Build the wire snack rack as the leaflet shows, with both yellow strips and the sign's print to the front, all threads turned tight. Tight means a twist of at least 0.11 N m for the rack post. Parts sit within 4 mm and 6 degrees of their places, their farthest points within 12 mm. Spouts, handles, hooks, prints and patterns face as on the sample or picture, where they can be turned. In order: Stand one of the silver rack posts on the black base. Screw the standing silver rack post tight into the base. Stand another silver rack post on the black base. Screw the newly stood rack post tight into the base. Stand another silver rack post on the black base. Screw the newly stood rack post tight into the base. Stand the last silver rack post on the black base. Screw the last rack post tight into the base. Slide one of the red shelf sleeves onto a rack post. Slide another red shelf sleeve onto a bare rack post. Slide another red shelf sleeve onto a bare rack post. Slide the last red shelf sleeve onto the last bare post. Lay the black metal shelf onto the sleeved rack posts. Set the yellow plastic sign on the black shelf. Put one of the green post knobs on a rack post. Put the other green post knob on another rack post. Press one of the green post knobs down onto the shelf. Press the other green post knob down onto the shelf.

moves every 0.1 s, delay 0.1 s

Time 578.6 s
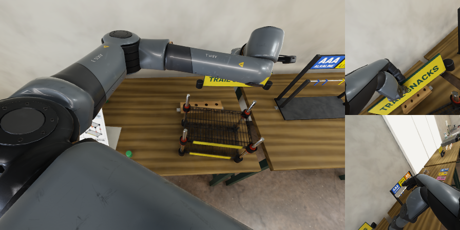C558 R645567274458539582589500545096t517487622i529606623m506607625r482607621e589605180 L564609360501600500490500401000t517463622i524447625m506448625r487458557e473565342

B474499518
R503502503 L504502504 B489500506
hold
hold
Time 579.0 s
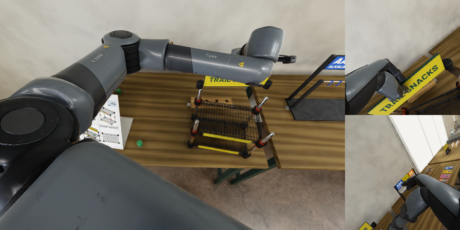C558 R645567274458539582589500545096t517487622i529606623m506607625r482607621e587605179 L564609360500600500490500401000t517463623i524447625m506448624r486457556e469565339

hold
R500499499
hold
hold
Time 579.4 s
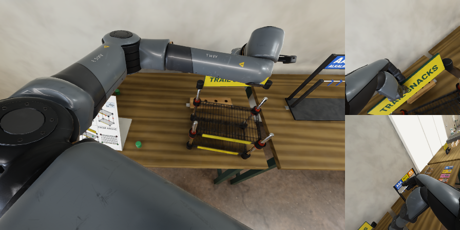C558 R645568273458539582589500545096t517487622i529606623m506607625r482607621e586605178 L564609360500600500490500401000t518463623i524447625m506448624r486457556e468565337

hold
hold
hold
L504501498500503500500
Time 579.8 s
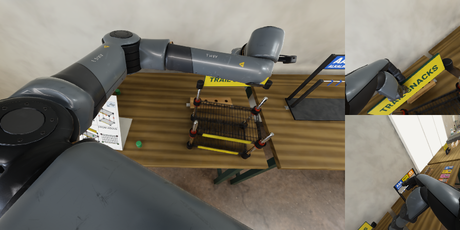C558 R645567273458539582589500545096t517487622i529606623m506607625r482607621e586605178 L564609360500600500490500401000t518463623i524447625m506448624r486457556e469565337

L506502494500506500500
L507503493500507500500
L506503495500506500500
hold
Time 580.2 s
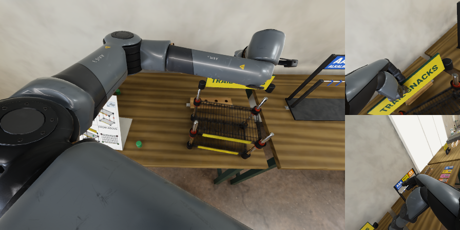C558 R645567273458539582589500545096t517487622i529606623m506607625r482607621e587605178 L567610358500600500482500402000t518463623i524447625m506448624r486457556e470566338

L501500500500501500500
hold
hold
L500499499
hold
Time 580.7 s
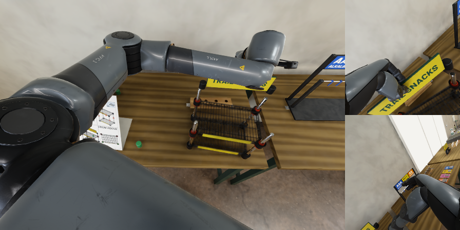C558 R645567273458539582589500545096t517487622i529606623m506607625r482607621e587605178 L567611358500600500480500402000t518463623i524447625m506448624r486457556e470566337

L500501499501501500500
L498507498502504499500
L497513496502506499500
L497515495502506499500
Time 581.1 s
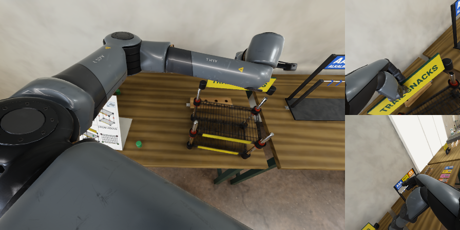C558 R645567273458539582589500545096t517487622i529606623m506607625r482607621e586605178 L567612357501600501478501403000t518463623i524447625m506448624r486457556e468566338

L498514496502504499500
L499512498
L500509499500501500500
L501507500
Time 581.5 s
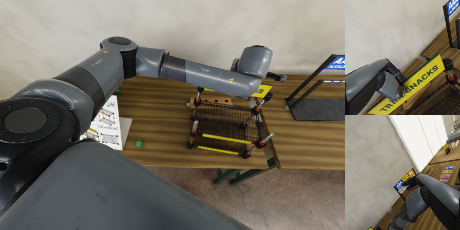C558 R645567273458539582589500545096t517487622i529606623m506607625r482607621e587605178 L566618356502600504472504404000t517463623i524447625m506448624r486457556e466569337

hold
hold
hold
L500503499
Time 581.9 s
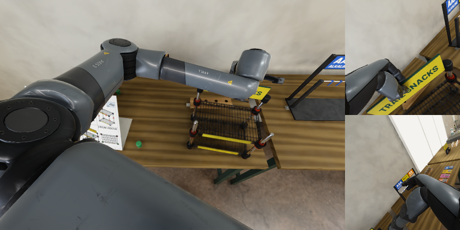C558 R645567273458539582589500545096t517487622i529606623m506607625r482607621e587605178 L566620356502600503472504404000t517463623i524447625m506448624r486457556e466570337

L500508500
L500510500
L501509500e501500500
L501509499
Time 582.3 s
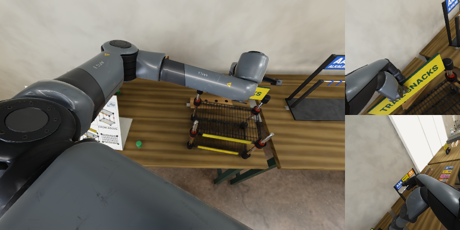C558 R645567273458539582589500545096t517487622i529606623m506607625r482607621e587605178 L566622356502600504472504404000t517463623i524447625m506448624r486457556e466571337

hold
hold
L501501501t505465482
L501493500
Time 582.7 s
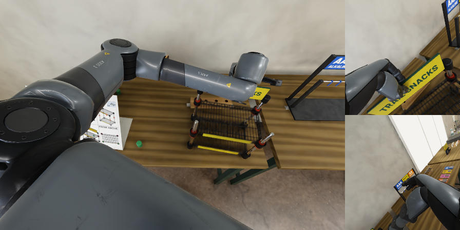C558 R645567274458539582589500545096t517487622i529606623m506607625r482607621e587605179 L566622357503600504472505404000t517463623i524447625m506448624r486457556e466570337

L502484500
L501478499
L499479499
L499483499
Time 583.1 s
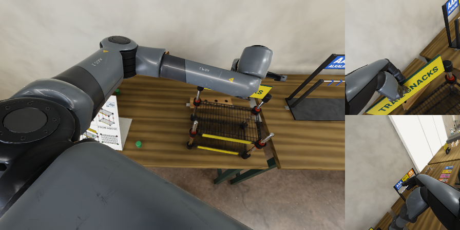C558 R645567273458539582589500545096t517487622i529606623m506607625r482607621e586605178 L566615356502600503472504404000t517463623i524447625m506448624r486457556e465568337

L499490500
hold
L500499501
hold
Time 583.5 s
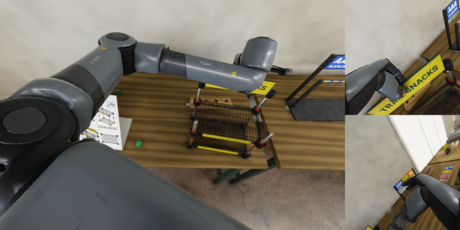C558 R645567273458539582589500545096t517487622i529606623m506607625r482607621e587605178 L566612356502600503472504404000t517463623i524447625m506448624r486457556e466567338

hold
hold
hold
L499506500
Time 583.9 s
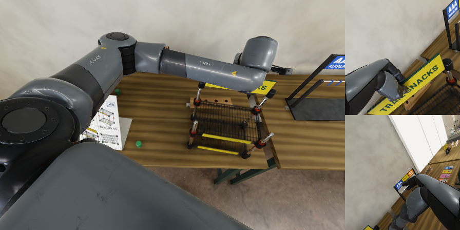C558 R645567273458539582589500545096t517487622i529606623m506607625r482607621e587605178 L566612356502600503472504404000t517463623i524447625m506448624r486457556e466567338

L498512500500500499500
L498513500
L499510500
L500509500e500500500
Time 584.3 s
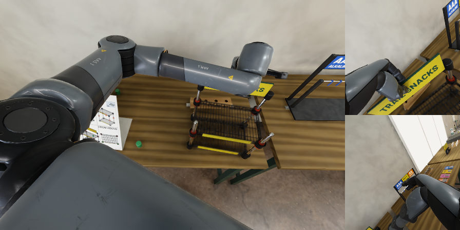C558 R645567273458539582589500545096t517487622i529606623m506607625r482607621e587605178 L566616356503600503472504404000t517463623i524447625m506448624r486457556e465569337

L500508500
L500504500
hold
hold
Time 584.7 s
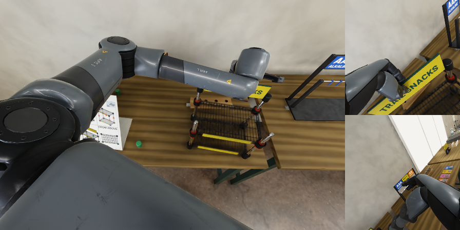C558 R645567273458539582589500545096t517487622i529606623m506607625r482607621e587605178 L566619356503600503472504404000t517463623i524447625m506448624r486457556e465569337

hold
L499504500
L499509500
L500510500
L500508500
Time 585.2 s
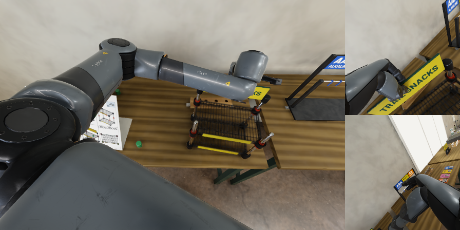C558 R645567273458539582589500545096t517487622i529606623m506607625r482607621e587605178 L566621356503600503472504404000t517463623i524447625m506448624r486457556e465570337

L500507499
Li498524487
hold
hold
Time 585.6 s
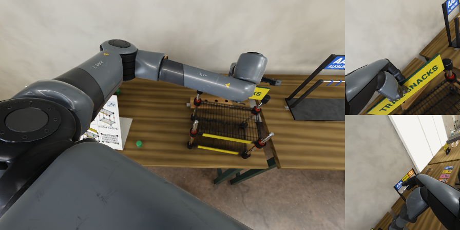C558 R645567274458539582589500545096t517487622i529606623m506607625r482607621e587605179 L566622356503600504472505404000t517463623i524447625m506448624r486457556e465571337

L500498500
L500490500
L500482501
L500478499
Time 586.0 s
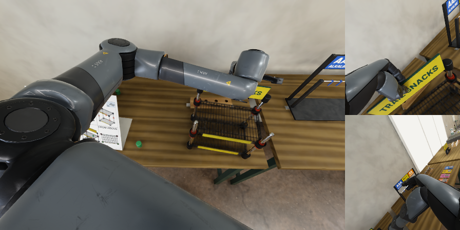C558 R645567273458539582589500545096t517487622i529606623m506607625r482607621e586605178 L566618356503600503472504404000t517463623i524447625m506448624r486457556e465569337

L499480499
L499484499
L500491500
L500496500
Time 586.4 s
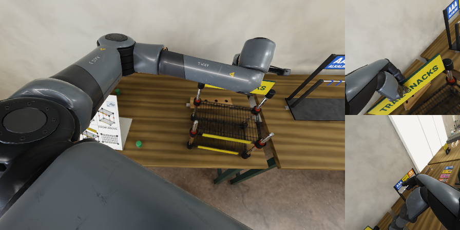C558 R645567273458539582589500545096t517487622i529606623m506607625r482607621e587605178 L566612356503600503472504404000t517463623i524447625m506448624r486457556e465567338

hold
L500499500
Le500496501
hold
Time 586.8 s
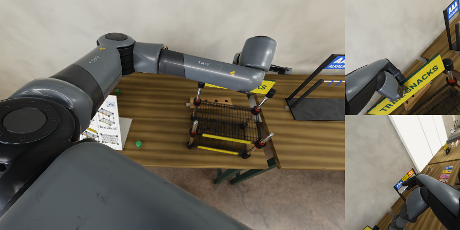C558 R645567273458539582589500545096t517487622i529606623m506607625r482607621e587605178 L566611356503600503472504404000t517463623i524447625m506448624r486457556e465567338

hold
hold
hold
L500507500500499500500
L500513500
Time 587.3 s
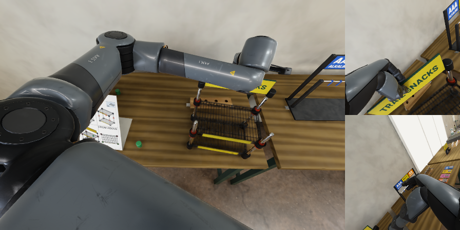C558 R645567273458539582589500545096t517487622i529606623m506607625r482607621e587605178 L566611356503600504472504404000t517463623i524447625m506448624r486457556e465566338

L500514500
L500511500
L499510500
L499508500
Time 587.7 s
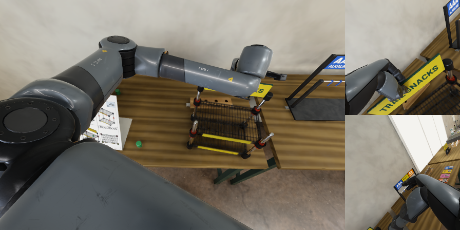C558 R645567273458539582589500545096t517487622i529606623m506607625r482607621e587605178 L566617356503600503472504404000t517463623i524447625m506448624r486457556e465569337

L500505500
hold
hold
hold
L499504500
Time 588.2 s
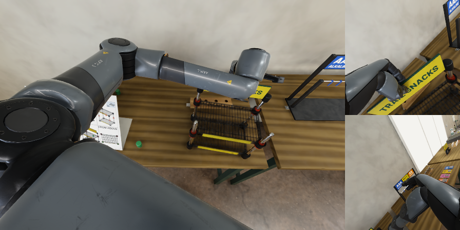C558 R645567273458539582589500545096t517487622i529606623m506607625r482607621e587605178 L566619356503600503472504404000t517463623i524447625m506448624r486457556e465570337

L499508500
L500510500
L501508500
hold
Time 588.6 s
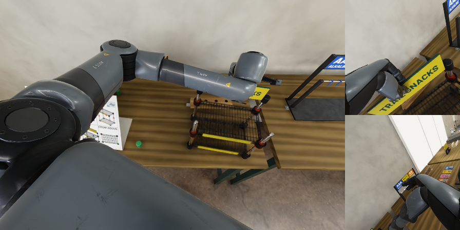C558 R645567273458539582589500545096t517487622i529606623m506607625r482607621e587605178 L566622356503600504473504404000t517463623i524447625m506448624r486457556e465571337

L500507500
hold
hold
L500499501
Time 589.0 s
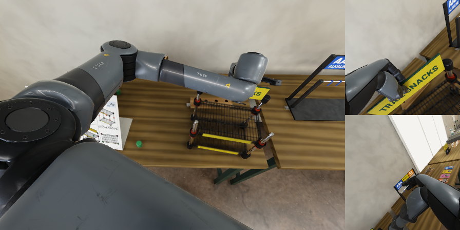C558 R645567274458539582589500545096t517487622i529606623m506607625r482607621e587605178 L566622356503600504473505404000t517463623i524447625m506448624r486457556e465571337

L500491500e500493502
L501482501e500490503
L500478500e500490503
L499480498e500493502
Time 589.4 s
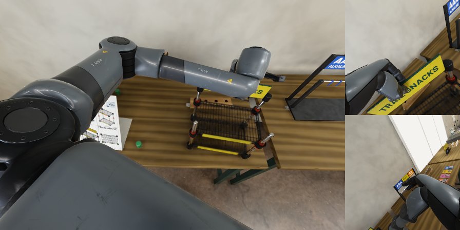C558 R645568273458539582589500545096t517487622i529606623m506607625r482607621e586605178 L566616356503600503472504404000t517464623i524447625m506448624r486457556e465568337

L499484499e500493502
L500490500499500500500
L500496500
L500499500
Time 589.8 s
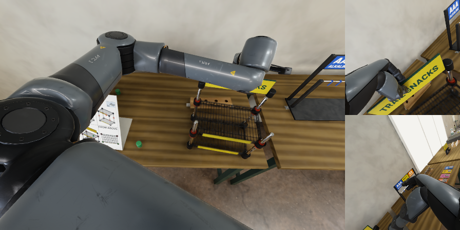C558 R645567273458539582589500545096t517487622i529606623m506607625r482607621e587605178 L566611356503600503472503404000t517464623i524447625m506448624r486457556e465566338

hold
Lt506466483m500517489
hold
L500501500
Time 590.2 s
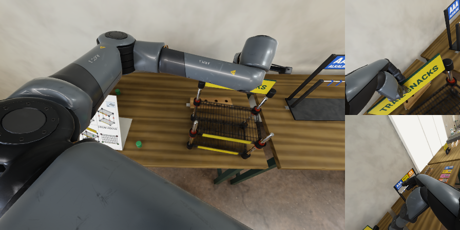C558 R645567273458539582589500545096t517487622i529606623m506607625r482607621e587605178 L566611356503600503472503404000t517464623i524447625m506448624r486457556e465566338

L500506501
L500512501
L500514500
L500512500501500500500
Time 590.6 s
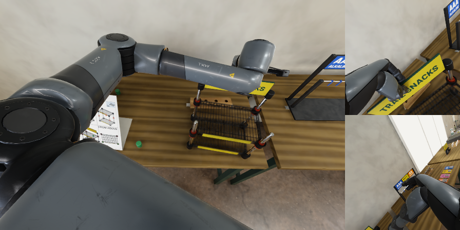C558 R645567273458539582589500545096t517487622i529606623m506607625r482607621e587605178 L566615356502600502472503404000t517464623i524447625m506448624r486457556e465567338

L500509500
L499508500
L500505500
L500502500
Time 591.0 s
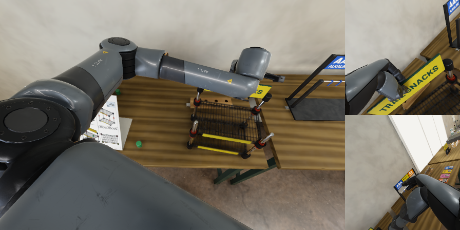C558 R645567273458539582589500545096t517487622i529606623m506607625r482607621e587605178 L566619356502600503472504404000t517464623i524447625m506448624r486457556e465569337

hold
hold
L500504500
L500508500
L500510500
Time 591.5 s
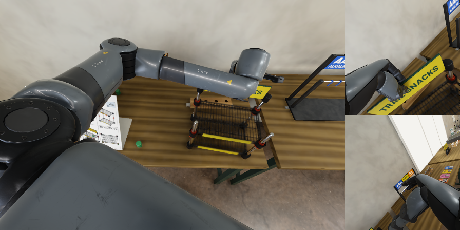C558 R645567273458539582589500545096t517487622i529606623m506607625r482607621e587605178 L566620356503600503472504404000t517464623i524447625m506448624r486457556e465570337

L500508500
L500507500
hold
L500507501
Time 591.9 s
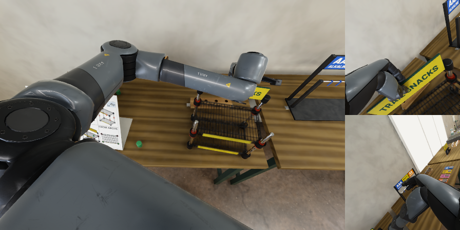C558 R645567274458539582589500545096t517487622i529606623m506607625r482607621e587605179 L566622357503600504472505404000t517464623i524448625m506448624r486457556e466571337

hold
L500506501
L500499500
L500491500
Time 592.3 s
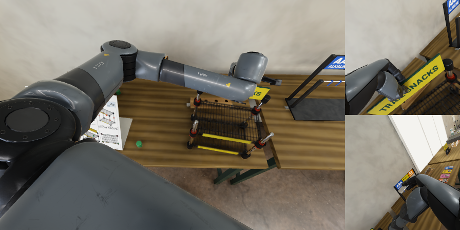C558 R645567274458539582589500545096t517487622i529606623m506607625r482607621e587605178 L566622357503600504472504404000t517464623i524448625m506448624r486457556e466571337

L501483501e501490503
L500478500e501487504
L499480499
L499484499
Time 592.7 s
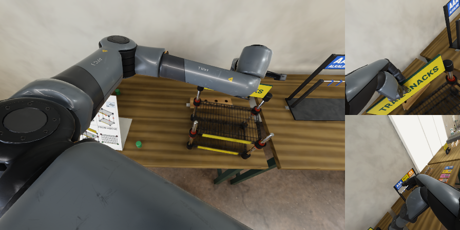C558 R645567273458539582589500545096t517487622i529606623m506607625r482607621e586605178 L566616356503600503472504404000t517464623i524448625m506448624r486457556e465568337

L500490500
L500496500
L500499500
hold
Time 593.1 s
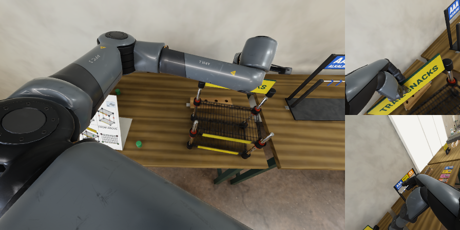C558 R645567273458539582589500545096t517487622i529606623m506607625r482607621e587605178 L566611356503600503472504404000t517464623i524448625m506448624r486457556e465566338

hold
hold
L500507500499501500500
L500514501
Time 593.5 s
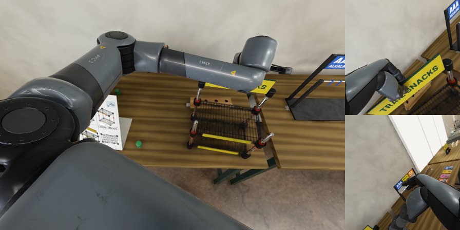C558 R645567273458539582589500545096t517487622i529606623m506607625r482607621e587605178 L566612356503600503472503404000t517464623i524448625m506448624r486457556e465567338

L499516501
L499513501
L500511501500500499500
L500511500
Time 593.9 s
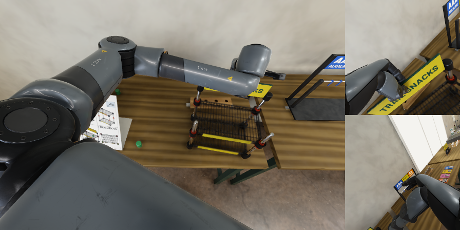C558 R645567273458539582589500545096t517487622i529606623m506607625r482607621e587605178 L566619357503600502472503404000t517464623i524448625m506448624r486457556e465569337

L500511499
L500510500
L500506500
L500505500
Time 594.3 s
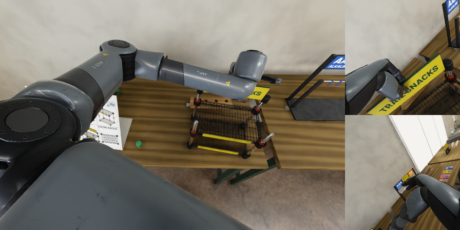C558 R645567273458539582589500545096t517487622i529606623m506607625r482607621e587605178 L566621357504600503472503404000t517464623i524448625m506449624r486457556e465571337

hold
L500505501
Lt504473489i498519491m500513493
Lt501490497i499507497m500504498
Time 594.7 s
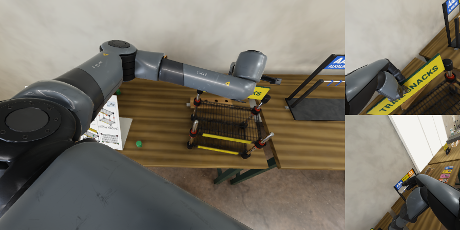C558 R645567274458539582589500545096t517487622i529606623m506607625r482607621e587605178 L566621357504600503472504404000t517464623i524448625m506449624r486457556e465571337

Lt500501500i500499500m500499500
Li500499500m500499500
Lt500501500i500498500m500498500
Lt500501500i500498500m500498500
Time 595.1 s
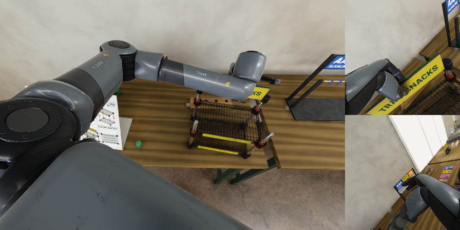C558 R645567273458539582589500545096t517487622i529606623m506607625r482607621e587605178 L566622357503600502472503404004t517467623i524445625m506447624r486457556e465571337

Lt500505500i501492500m500492500r500501502
Lt500511500i501487500m500487500r500501505
Lt500512500i501487500m500486500r500501506
Lt500507500r500501505
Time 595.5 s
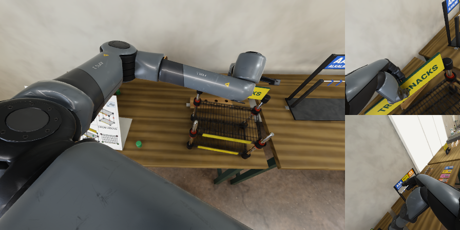C558 R645567273458539582589500545096t517487622i529606623m506607625r482607621e587605178 L566623357503600502472503404026t517476623i525434625m506434624r487458560e465571337

Lt500501500r500501505
Lr500501504
L500499500r500501503
L500492500499500501500
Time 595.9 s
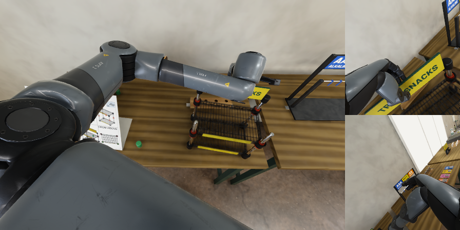C558 R645567273458539582589500545096t517487622i529606623m506607625r482607621e587605178 L566623357503600502472503404031t517477623i526430625m506430624r487460565e465571337

L500483500r500500501e502489503
L500476500499500502500
L500472500
L500476499499500501500
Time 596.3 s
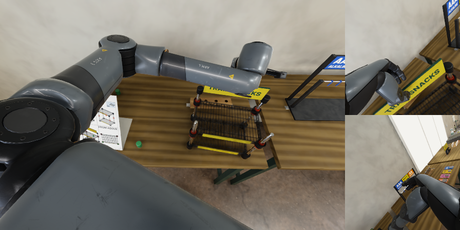C558 R645567273458539582589500545096t517487622i529606623m506607625r482607621e586605178 L566614357501600501472501404031t517477623i526430625m506430624r487460567e466567338

L500484499499500501500
L500492500
hold
hold
